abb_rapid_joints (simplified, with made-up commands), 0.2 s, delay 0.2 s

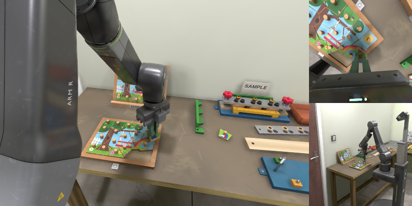R joints 7 37 102 0 40 -57, 465 -118 870, 0 0 -100, 77 -64 0, 10. Torso joints 449. Base. Camera 27 -186 1331, 79 12 -60, 16 -99 2
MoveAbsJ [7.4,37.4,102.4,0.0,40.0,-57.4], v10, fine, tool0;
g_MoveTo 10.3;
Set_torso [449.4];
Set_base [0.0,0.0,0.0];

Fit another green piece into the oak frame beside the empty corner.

MoveAbsJ [4.3,34.4,108.8,0.3,36.9,-71.9], v150, fine, tool0;
g_MoveTo 0.3;
Set_base [-0.1,-0.2,0.0];
